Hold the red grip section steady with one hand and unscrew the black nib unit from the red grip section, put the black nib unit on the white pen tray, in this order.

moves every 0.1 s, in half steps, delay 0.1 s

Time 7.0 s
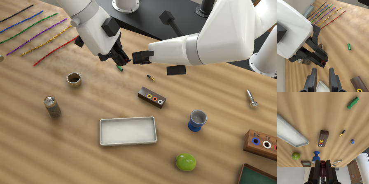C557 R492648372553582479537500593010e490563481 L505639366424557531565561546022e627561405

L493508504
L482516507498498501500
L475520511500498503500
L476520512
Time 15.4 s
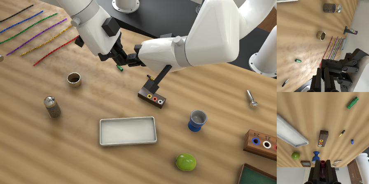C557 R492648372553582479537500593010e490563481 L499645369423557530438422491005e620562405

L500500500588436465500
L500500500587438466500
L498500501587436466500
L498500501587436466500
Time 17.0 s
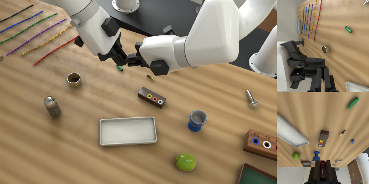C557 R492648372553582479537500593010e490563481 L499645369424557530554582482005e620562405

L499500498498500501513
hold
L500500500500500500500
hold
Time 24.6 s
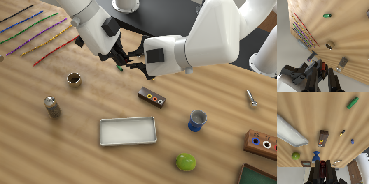C557 R492648372553582479537500593010e490563481 L499645369423557531506553416019e620562405

L500500500406568537500
L502500499408568536500
L500500500408570536500
L502498499406570537500
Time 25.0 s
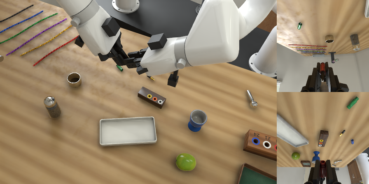C557 R492648372553582479537500593010e490563481 L499645369424557530454485412019e620562405

L500500500406570537500
L500502500406570537500
L500500500406570537500
L500500500406568537500
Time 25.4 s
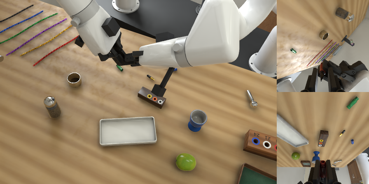C557 R492648372553582479537500593010e490563481 L499645368423557530436428474019e620562405

L500500503404570539500
L500500500405570536500
L502500499406570537500
L500498500406570537500
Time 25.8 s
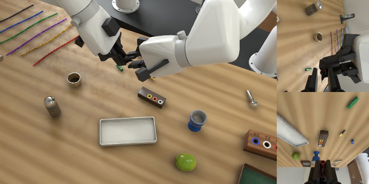C557 R492648372553582479537500593010e490563481 L499645369423557530465424555019e620562405

L500502500406570537500
L500500500406570537500
L500500500406570537500
L500500500406570537500
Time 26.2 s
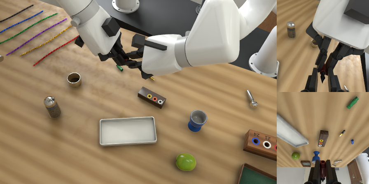C557 R492648372553582479537500593010e490563481 L499645369423557530521477595019e620562405

L500500500406570537500
L500500497408568536500
L502500499422556532500
L498500501443542522481
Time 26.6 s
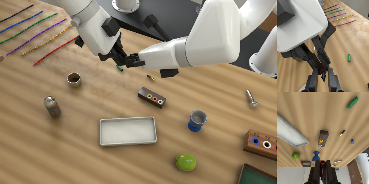C557 R492648372553582479537500593010e490563481 L500644368423557530560545566019e620562405

L500500500468524511500
hold
hold
L500500500506494498500
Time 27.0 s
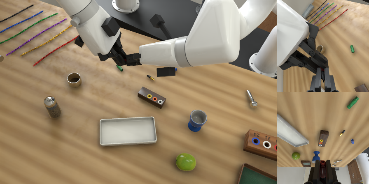C557 R492648372553582479537500593011e490563481 L499645369424557530564561546006e620562405

L500500500537472485500
L500500500570448472500
L500498500587436466500
L500498500591432465500
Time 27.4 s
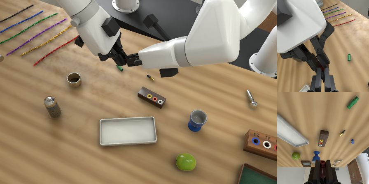C557 R492648372553582479537500593010e490563481 L500645369424557530555532577005e620562405

L500500500591432465500
L499500498591432465500
L500500500590434464500
L500500500588434465500
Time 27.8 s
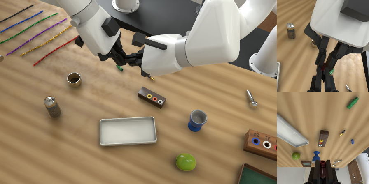C557 R492648372553582479537500593010e490563481 L499645369423557530510463593005e620562405

L500500500591432465500
L500500500591432465500
L500500497591432465500
L499498498590434464500
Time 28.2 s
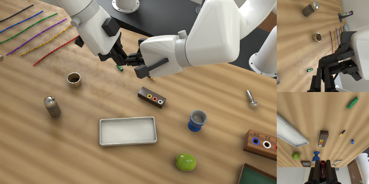C557 R492648372553582479537500593010e490563481 L500645369423557530459420544005e620562405

L499500498592432464500
L500500500591432465500
L500500500591432465500
L502500499590432464500
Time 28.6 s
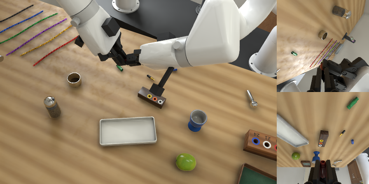C557 R492648372553582479537500593010e490563481 L500645369423557530436432465005e620562405

L499500498591432462500
L500500500591432465500
L499500498591432465500
L500500500590434464500
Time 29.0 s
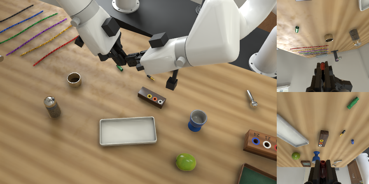C557 R492648372553582479537500593010e490563481 L500645369423557530458491410005e620562405

L499500498591432462500
L500500500592432464500
L500500500591432465500
L500500500590432464500
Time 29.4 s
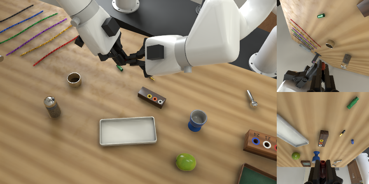C557 R492648372553582479537500593010e490563481 L500644369424557531509556418005e620562405

L500500500590432464500
L500500500584438469500
L500500500556460479500
L500500500522484492500
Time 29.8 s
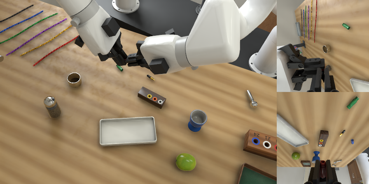C557 R492648372553582479537500593010e490563481 L500645369423556530552583477005e620562405

hold
hold
L500500500499500498513
hold
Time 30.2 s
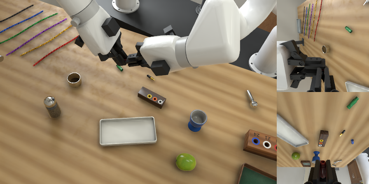C557 R492648372553582479537500593010e490563481 L500645369423557530554582482005e620562405

hold
L498500501
L498500501494504502500
L500500500465526514500
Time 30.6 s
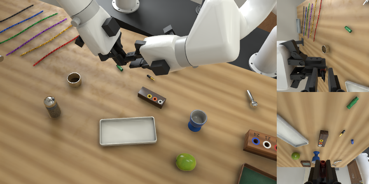C557 R492648372553582479537500593010e490563481 L499644369424557530554582482019e620562405

L500500500432552528500
L500500500416564534500
L500500500412564535500
L500500500412566535500
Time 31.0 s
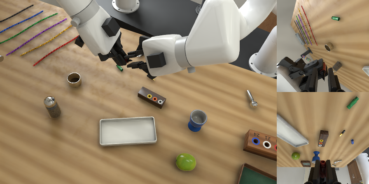C557 R492648372553582479537500593010e490563481 L499644369423557530523568431019e620562405

L502500499411566534500
L500500497412566535500
L501500502412564535500
L500500500412564535500
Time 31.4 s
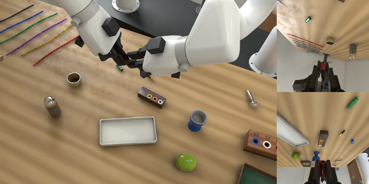C557 R492648372553582479537500593010e490563481 L500644369424557531470511405019e620562405

L501500502412566535500
L499498498412566535500
L502500499412566535500
L500500500412566535500
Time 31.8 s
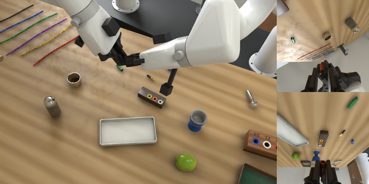C557 R492648372553582479537500593010e490563481 L500644368423557530438447442019e620562405

L500500500412564535500
L500500500412564535500
L500500500412566535500
L500500500412564535500
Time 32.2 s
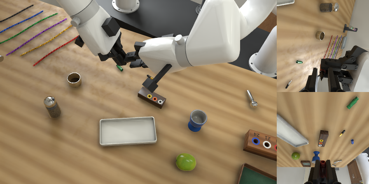C557 R492648372553582479537500593010e490563481 L500644368423557530446418517019e620562405

L500500500412566535500
L501500502412566535500
L499500498415562533500
L500500500428552529500
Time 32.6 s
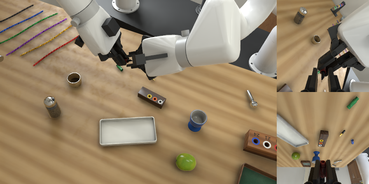C557 R492648372553582479537500593010e490563481 L500644368423557530490442581019e620562405

L500500500447540521481
L502500499471522512500
hold
hold
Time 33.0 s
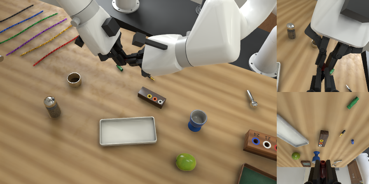C557 R492648372553582479537500593010e490563481 L500644368423557530517472595006e620562405

L500500500506496498500
L500500500537472485500
L500500500570446472500
L500500500588434465500
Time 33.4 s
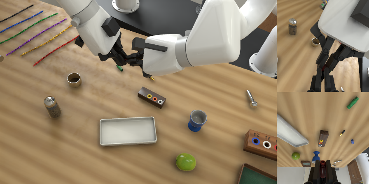C557 R492648372553582479537500593010e490563481 L500644368423557530502455589005e620562405

L500500500592432464500
L500500500594432463500
L500500500592432464500
L500500500592430464500
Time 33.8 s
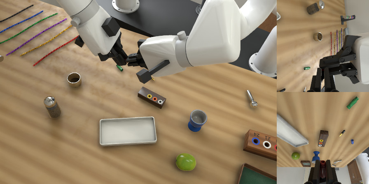C557 R492648372553582479537500593010e490563481 L500644368424557530452418532005e620562405

L500500500594430463500
L500500500594430463500
L500500500592432464500
L498498501591432465500
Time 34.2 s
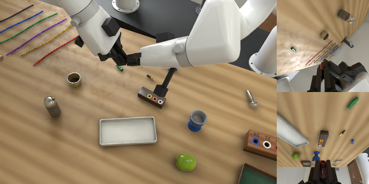C557 R492648372553582479537500593010e490563481 L500644368424557530436441451005e620562405

L499498498592432464500
L500498500594430463500
L499500498594430463500
L500500500592432464500
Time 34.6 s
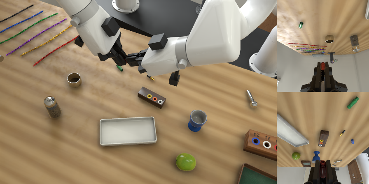C557 R492648372553582479537500593010e490563481 L500644369424557530467506406005e620562405

L502498499592430464500
L503496497592430464500
L503496497592430464500
L502496496595430464500
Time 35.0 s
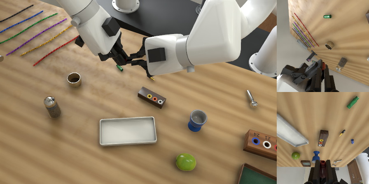C557 R492648372553582479537500593010e490563481 L500644369424557530522567429005e621562406

L503498497587436466500
L503498497556458479500
L502498499522484492500
hold
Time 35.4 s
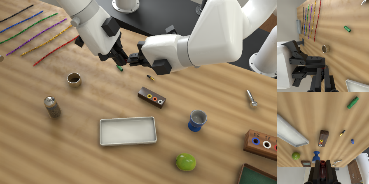C557 R492648372553582479537500593010e490563481 L501644368423557530554582482005e621562406

hold
L503498497
L509494495
L519486492
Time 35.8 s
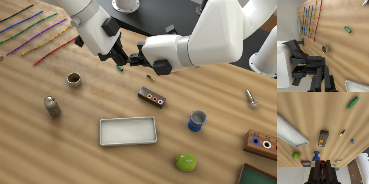C557 R492648372553582479537500593010e490563481 L501643368424557531554582482005e621562406

L525482489496502501500
L530484477475514508500
L528488466452530514500
L518498459429544521500
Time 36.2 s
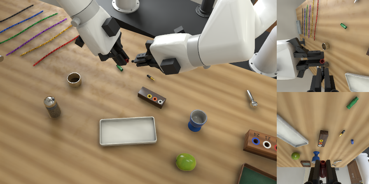C557 R492648372553582479537500593010e490563481 L506640364423557529549581469005e625561408

L500512463414554525500
L490520469407560526500
L489518468403560524500
L490518469403560522500
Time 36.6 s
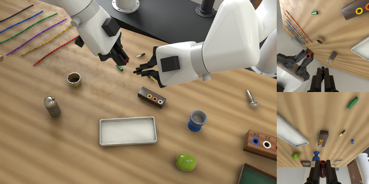C557 R492648372553582479537500593010e490563481 L507642356423559523512549414005e624562406

L488520471405560520500
L490518467403562519500
R500502500 L491520468404562516500
R502514499500498503500 L490520469402562514500
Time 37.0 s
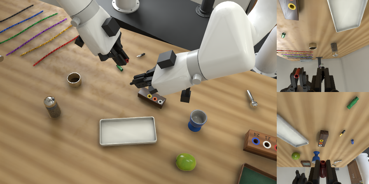C557 R492648372553582479537500593010e490563481 L505646350423562515468482407005e620562404

R503530497501494510500 L490520469403562512500
R507548499502486524500 L490522469403564509500
R506558498502480540500 L491522471403564506500
R506566498506476547500 L491522471403564503500
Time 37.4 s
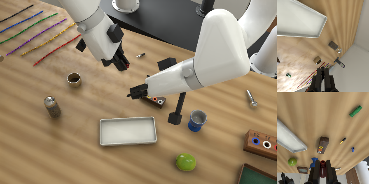C557 R493655371544588483531503595010e492564479 L503650343423563507439430462005e616564401

R503568497509474550500 L491524474405564502500
R500570497511470551500 L491528474405566499500
R502570499512470548500 L492528475404566498500
R502572499510478536500 L492528475404566495500
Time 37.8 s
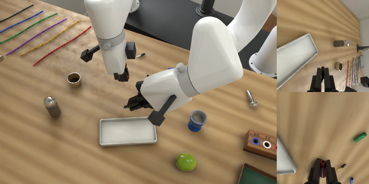C557 R493669371514599495510503599010e497566472 L501655338424564499442431543005e611565397

R499568498507486523500 L493534480405566493500
R497552500 L492536481410564492500
R500532500 L496544483417558489500
R500518500498500501500 L497544487444538492500
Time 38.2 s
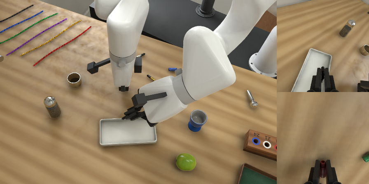C557 R493681371500600500500500600010e502570464 L499663333425565491473482595005e606568394

R498514501 L498542494473518496500
L499528496
hold
hold
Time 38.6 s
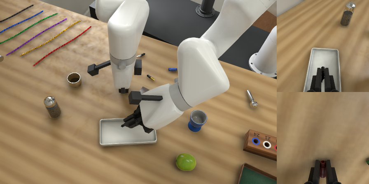C557 R493683371500600500500500600010e503571463 L499670332425565489486500599005e602571391

hold
L501508502
L501518502
L501536502
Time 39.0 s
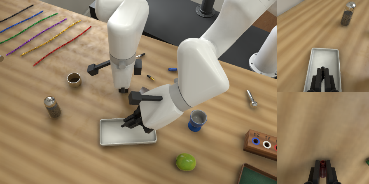C557 R493683371500600500501500600010e503571463 L499671332425565489485500599005e602571390

L502542499
L500540500
L499524498500500500500
L498512501
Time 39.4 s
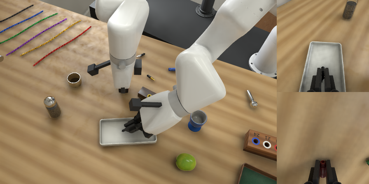C557 R493683371500600500501500600010e503571463 L499678332425565489485500599005e598574388

L501510502
hold
hold
hold
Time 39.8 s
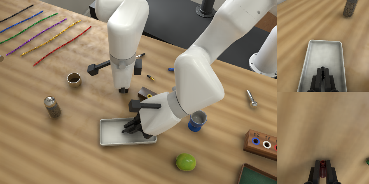C557 R493683371500600500501500600010e503571463 L499680332425565489486500599005e597574387

R500500500500500500521 L500500500500500500514
hold
hold
hold
R501498502 L500496500
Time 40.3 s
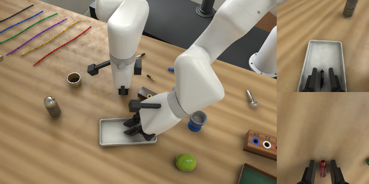C557 R493683371500600500501500600032e503571463 L499680332425565489486500599020e597574387

R501484502 L500482500
R500466500 L503462500500500500512
R500434497 L511432501
R499408498 L521406503
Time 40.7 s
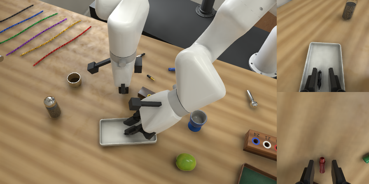C557 R493680371500600500501500600032e502570465 L499676332425565489486500599023e599573388

R502390499 L532388504
R498398501 L539400506
R500422500 L537426503
R502448499 L523450502
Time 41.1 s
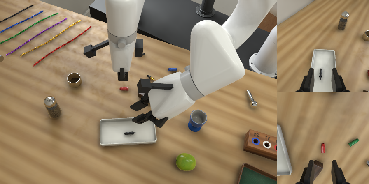C557 R493660371500600499501501600032e498566473 L505656333425565489485500599032e612565398

R500478500 L510480505502502499500
hold
L502500499
hold
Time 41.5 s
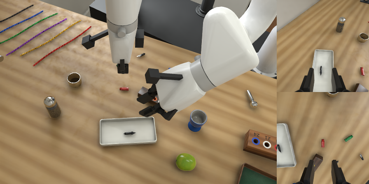C557 R493653371500600500501500600032e498565475 L508649334425566489486500599032e617563401

hold
R500500500
hold
hold
